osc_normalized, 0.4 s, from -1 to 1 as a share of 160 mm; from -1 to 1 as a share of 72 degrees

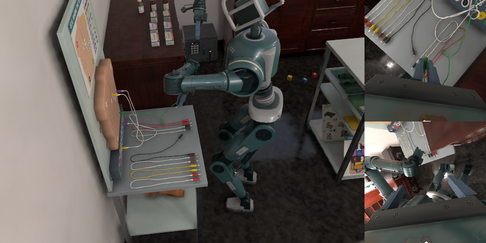R 324 -88 1177, -5 60 -80, 17 -79 -59, 110. L 370 162 909, 26 44 -86, 76 -64 -10, 11. Base. Camera -22 1460 2028, 21 -71 -68, -97 -24 -4

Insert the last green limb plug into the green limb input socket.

[0.000, 0.000, 0.000, 0.000, 0.000, 0.000, -1.00, 0.516, -0.195, -0.211, 0.035, -0.097, -0.326, 1.00, 0.000, 0.000, 0.000]
